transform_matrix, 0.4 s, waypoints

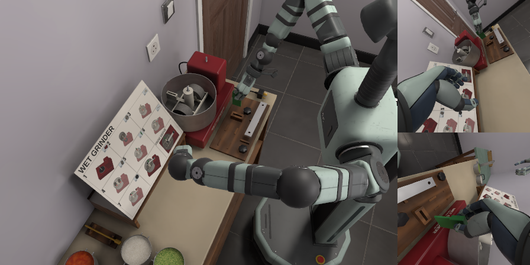R 400 -285 977, 36 -18 -91, 35 94 -5, 9, tips 12 28 104, 21 49 106, 5 49 105, -8 34 48. L 564 150 1146, 1 0 -100, -17 98 0, 45, tips 12 -11 104, 18 -68 105, 3 -68 105, -10 -69 102. Base. Camera 450 640 2085, 8 -55 -83, -100 -9 -4
right matrix: -0.865 0.347 0.362 0.400 0.298 0.937 -0.184 -0.285 -0.403 -0.051 -0.914 0.977; gripper: 0.009; thumb: 0.012 0.028 0.104; index: 0.021 0.049 0.106; middle: 0.005 0.049 0.105; ring: -0.008 0.034 0.048
left matrix: -0.985 -0.173 0.009 0.564 -0.173 0.985 -0.003 0.150 -0.008 -0.004 -1.000 1.146; gripper: 0.045; thumb: 0.012 -0.011 0.104; index: 0.018 -0.068 0.105; middle: 0.003 -0.068 0.105; ring: -0.010 -0.069 0.102
base: 0.000 0.000 0.000

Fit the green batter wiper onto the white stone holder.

right matrix: -0.869 0.338 0.360 0.425 0.286 0.939 -0.191 -0.292 -0.403 -0.063 -0.913 1.069; gripper: 0.000; thumb: 0.015 0.047 0.097; index: 0.018 0.039 0.102; middle: 0.004 0.041 0.101; ring: -0.008 0.035 0.047
left matrix: -0.984 -0.176 0.008 0.563 -0.176 0.984 -0.005 0.150 -0.007 -0.006 -1.000 1.146; gripper: 0.046; thumb: 0.013 -0.011 0.104; middle: 0.004 -0.068 0.105
